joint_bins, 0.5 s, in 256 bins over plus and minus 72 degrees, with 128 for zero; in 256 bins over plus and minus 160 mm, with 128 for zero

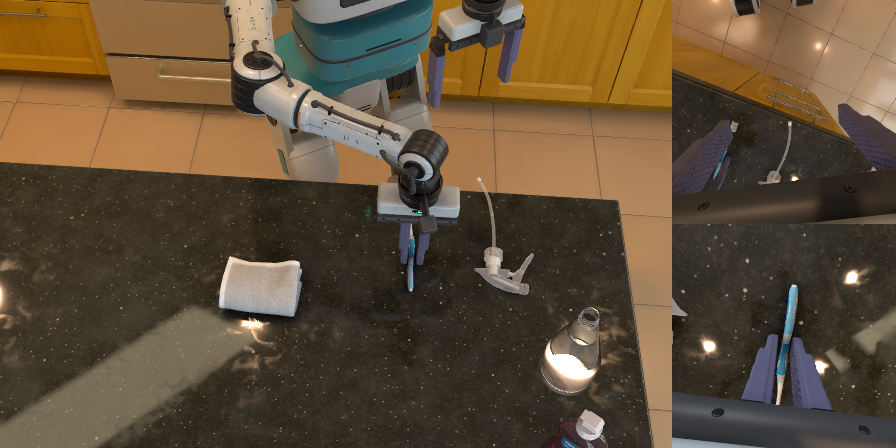R joints 98 23 -98 60 98 -89 67, 594 -182 927, 0 0 -100, -50 -87 0, 16. L joints 126 8 -99 74 -55 97 -115, 441 0 1119, 0 0 -100, 0 100 0, 128. Torso joints 326. Camera 1322 -676 2158, -55 26 -80, 44 90 0

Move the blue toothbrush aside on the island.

128 128 128 128 128 128 128 12 128 128 128 128 128 128 128 255 128
